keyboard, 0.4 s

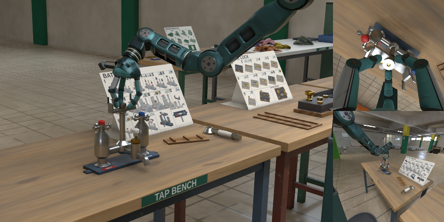R -146 389 1698, -12 99 -12, 68 17 72, 34, tips 0 -26 153, 21 12 153, -22 13 153. Base. Camera 1465, 0 24 97, 100 -1 0

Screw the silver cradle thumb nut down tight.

> a1 f1 w1 q15 x1 thumb 0 1 0 middle 1 -1 0
